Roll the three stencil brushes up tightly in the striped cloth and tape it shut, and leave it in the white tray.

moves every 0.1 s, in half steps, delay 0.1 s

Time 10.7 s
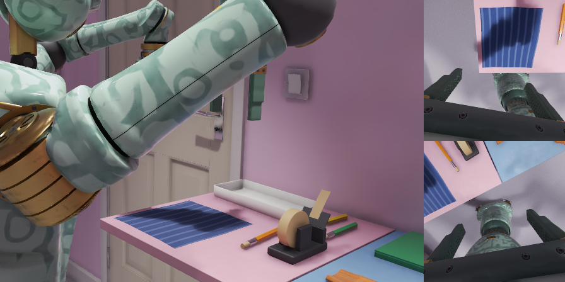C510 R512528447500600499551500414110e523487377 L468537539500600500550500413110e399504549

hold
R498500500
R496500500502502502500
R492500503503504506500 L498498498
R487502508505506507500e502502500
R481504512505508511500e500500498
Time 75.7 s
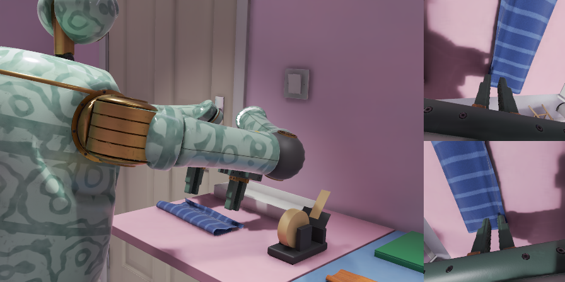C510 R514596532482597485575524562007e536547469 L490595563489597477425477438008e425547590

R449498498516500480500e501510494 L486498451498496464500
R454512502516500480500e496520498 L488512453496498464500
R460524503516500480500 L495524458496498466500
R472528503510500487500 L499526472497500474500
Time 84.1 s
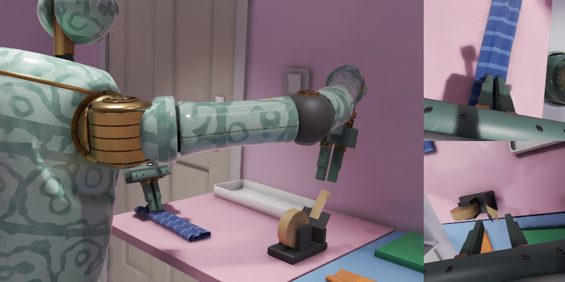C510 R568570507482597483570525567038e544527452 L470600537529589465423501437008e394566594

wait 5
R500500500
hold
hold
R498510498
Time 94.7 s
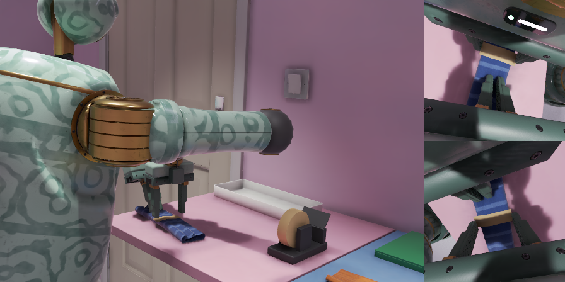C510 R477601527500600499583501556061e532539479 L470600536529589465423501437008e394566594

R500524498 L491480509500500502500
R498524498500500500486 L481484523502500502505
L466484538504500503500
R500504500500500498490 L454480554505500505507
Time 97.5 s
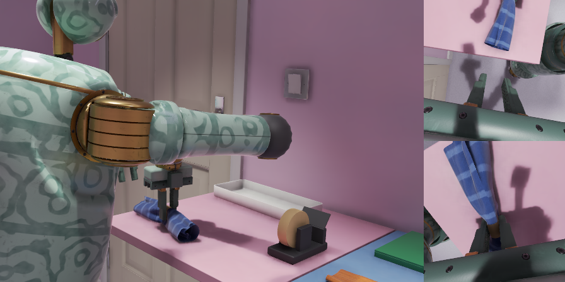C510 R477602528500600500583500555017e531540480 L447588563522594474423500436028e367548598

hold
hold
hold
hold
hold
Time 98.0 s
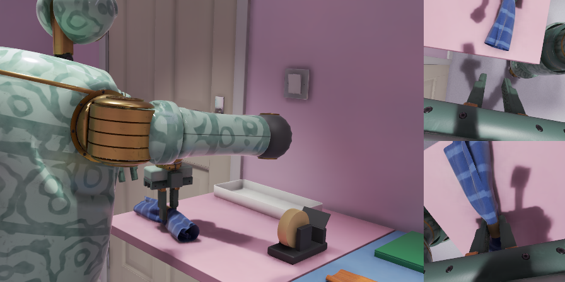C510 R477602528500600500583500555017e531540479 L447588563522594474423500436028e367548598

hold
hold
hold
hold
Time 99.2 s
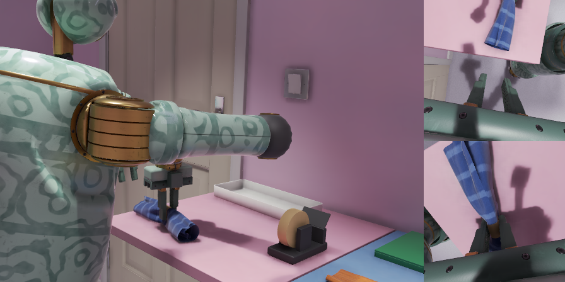C510 R477602528500600500583500555017e531540479 L447588563522594474423500436028e367548598

hold
hold
hold
hold
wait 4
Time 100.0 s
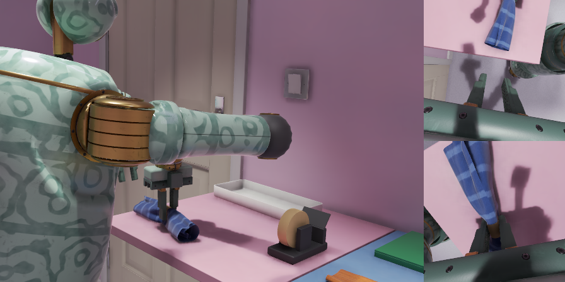C510 R477602528500600500583500555017e531540479 L447588563522594474423500436028e367548598

hold
hold
hold
hold
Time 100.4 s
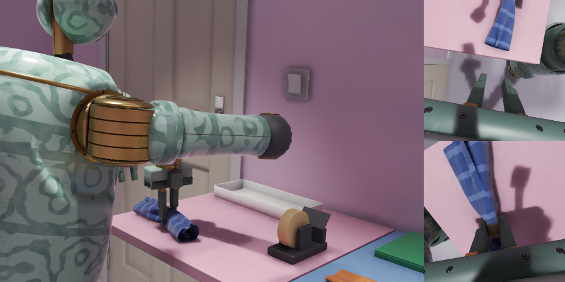C510 R477602528500600500583500555017e531540479 L447588563522594474423500436028e367548598

hold
hold
hold
hold
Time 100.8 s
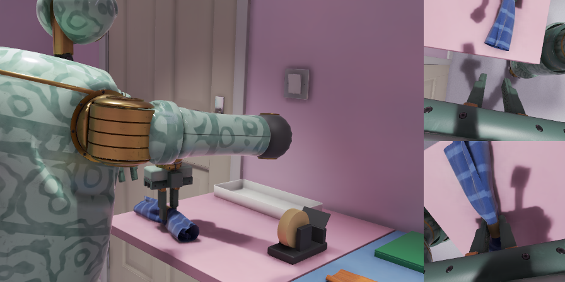C510 R477602528500600500583500555017e531540479 L447588563522594474423500436028e367548598

hold
hold
hold
hold
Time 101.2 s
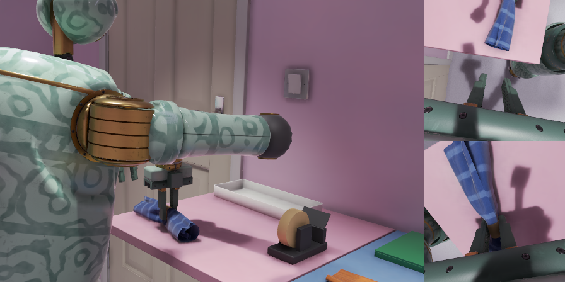C510 R477602527500600500583500555017e531541479 L447588563522594474423500436028e367548598

hold
R502508500
R504496500
R513474506502498498500
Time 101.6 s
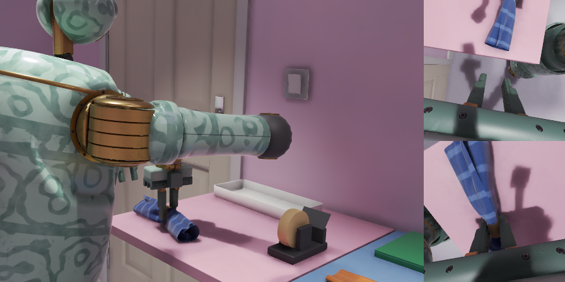C510 R477602528500600500583500555017e531540479 L448589563522594474423500436028e367548598

R524452515503496496500 L500498500
R537442526503496496500
R553444536503496496500
R570458548503496496500
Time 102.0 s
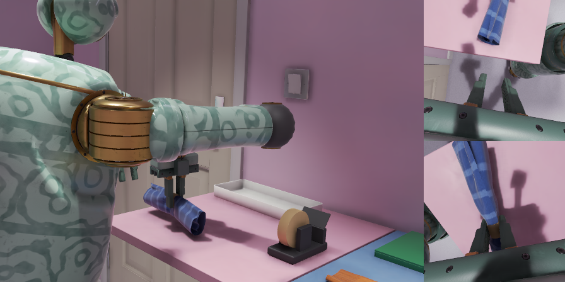C510 R484592532503600502582497557017e533532478 L448588563522594474423500436028e367548598

R581474555503498496500
R588488558503498494500e500514500
R590496562505496493500
R590502562505496493500
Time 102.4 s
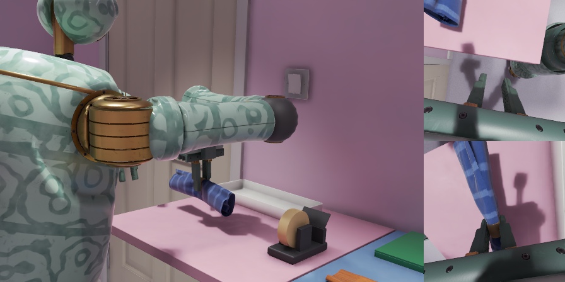C510 R502587544506600504580493559017e533533478 L448588563522594474423500436028e367548598

R592500561505496493500
R592500561505496493500
R590500562505496493500
R586502560505498493500
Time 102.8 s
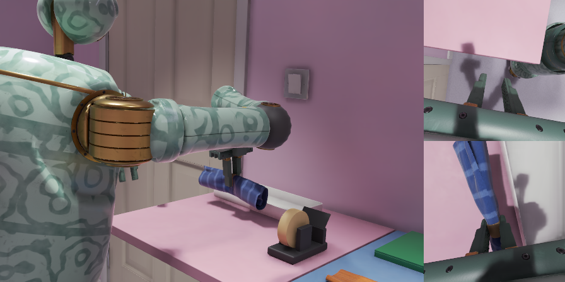C510 R522587558509599507578489562017e528536484 L448588563522594474423500436028e367548598

R581508557507498493500
R568518548507496493500
R553526536505496493500
R535534526505496493500
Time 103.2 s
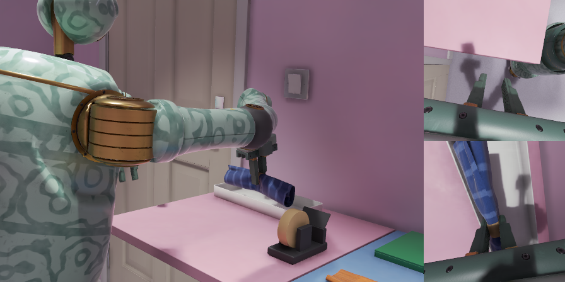C510 R539590569512599510576484563017e519538493 L448588564522594474423500436028e367548598

R522540515505496493500
R511538509503498494500
R502532504
R498520500
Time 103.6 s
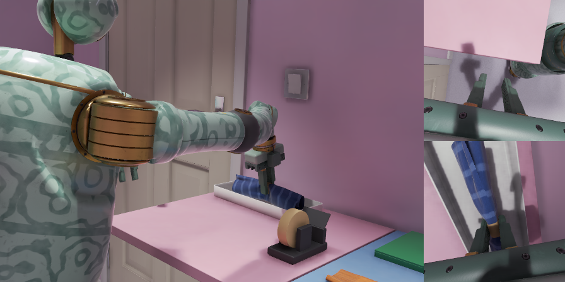C510 R543599572515598513574480564017e516542495 L448588563522594474423500436028e367548598

R498512498
R500508498
R500506500
R498502500
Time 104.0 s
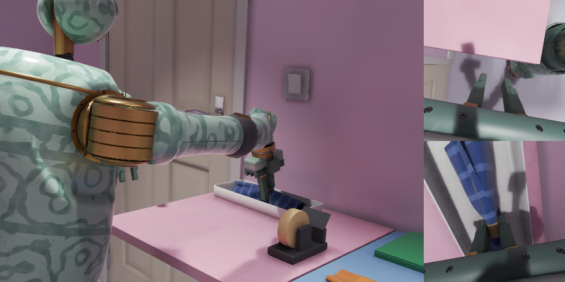C510 R543602572516598513574480564017e516543495 L448588563522594474423500436028e367548598

R498500498500500500516
hold
R500500500
hold
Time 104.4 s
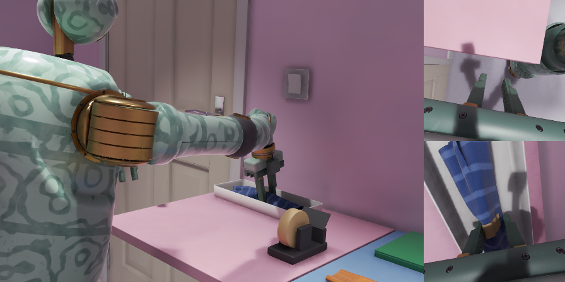C510 R543602572516598513574480564033e516543495 L448588563522594474423500436028e367548598

R498498500502500500512
R498500496
R497500494500500500513
R498498496
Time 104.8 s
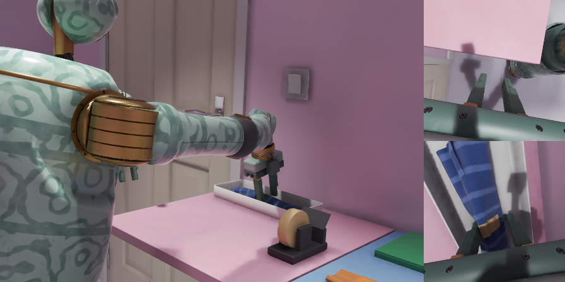C510 R543602572516598513574479564057e517544494 L448588563522594474423500436028e367548598

R496496497
R496484497
R496468497
R491448493
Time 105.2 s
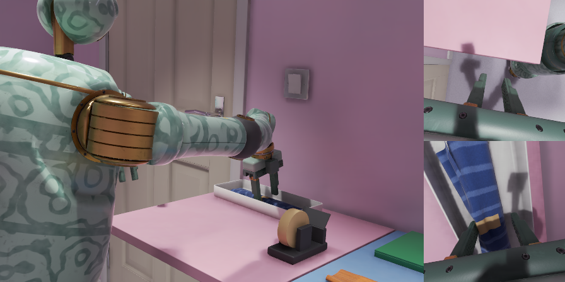C510 R542600572516598513574479564058e519542493 L448588563522594474423500436028e367548598

R482436486
R471436473e537468469
R457444463
R448452454
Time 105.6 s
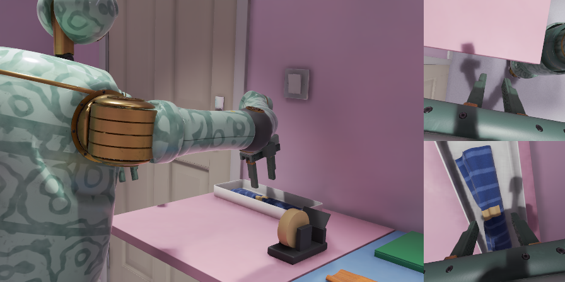C510 R537586568516598514574479564058e526536486 L448588563522594474423500436028e367548598

R444460452
R455474461
R471484473
R484492486
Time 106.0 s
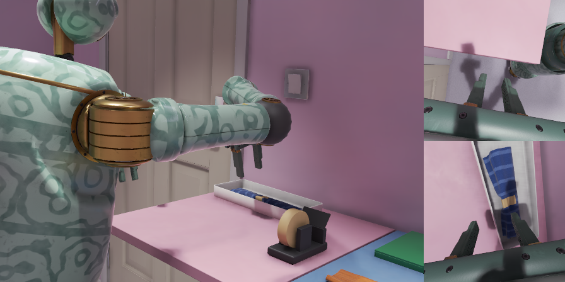C510 R527579559516598514574478564058e532532480 L448588563522594474423500436028e367548598

hold
hold
hold
hold
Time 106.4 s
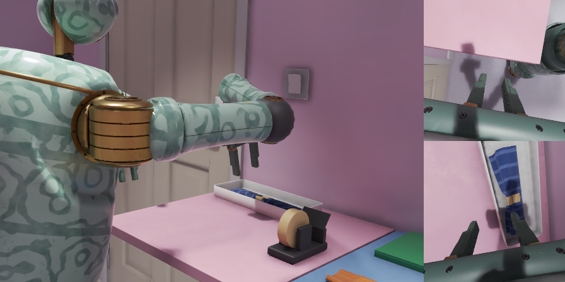C510 R526578558516598513574479564058e532532479 L448588564522594474423500436028e367548598

hold
hold
hold
hold
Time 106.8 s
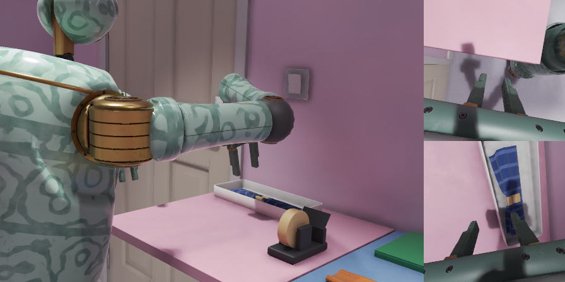C510 R526578558516598513574479564058e532532479 L448588563522594474423500436028e367548598

hold
hold
hold
hold
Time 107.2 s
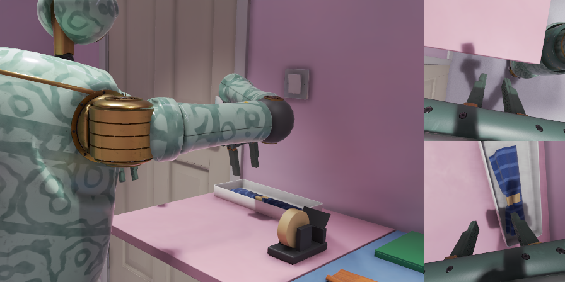C510 R526578558516598513574479564058e532532479 L448588563522594474423500436028e367548598

done
